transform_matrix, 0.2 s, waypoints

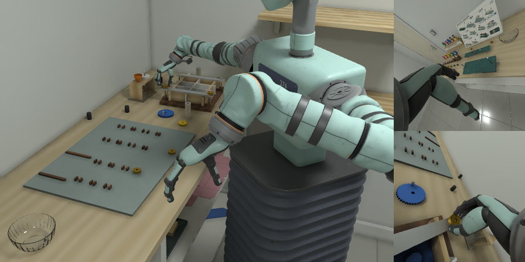R 123 -799 89, 3 4 -100, 99 -13 3, 22, tips 12 21 105, 21 56 106, 5 56 105. L 485 314 361, 0 0 -100, -100 0 0, 81, tips 13 10 103, 18 -89 104, 3 -90 105. Base. Camera 754 893 828, -37 -79 -48, -91 42 2
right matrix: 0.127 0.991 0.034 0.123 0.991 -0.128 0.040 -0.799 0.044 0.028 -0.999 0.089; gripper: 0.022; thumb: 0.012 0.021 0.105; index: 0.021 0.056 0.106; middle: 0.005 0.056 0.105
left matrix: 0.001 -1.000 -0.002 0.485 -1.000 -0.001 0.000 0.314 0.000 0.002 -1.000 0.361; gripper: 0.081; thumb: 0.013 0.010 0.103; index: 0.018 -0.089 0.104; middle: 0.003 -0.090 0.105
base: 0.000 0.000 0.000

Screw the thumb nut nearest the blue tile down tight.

right matrix: 0.743 0.668 0.037 0.122 0.668 -0.744 0.035 -0.799 0.051 -0.001 -0.999 0.089; gripper: 0.004; thumb: 0.016 0.045 0.096; index: 0.018 0.044 0.102; middle: 0.005 0.046 0.101
left matrix: 0.001 -1.000 -0.001 0.484 -1.000 -0.001 -0.002 0.314 0.002 0.001 -1.000 0.361
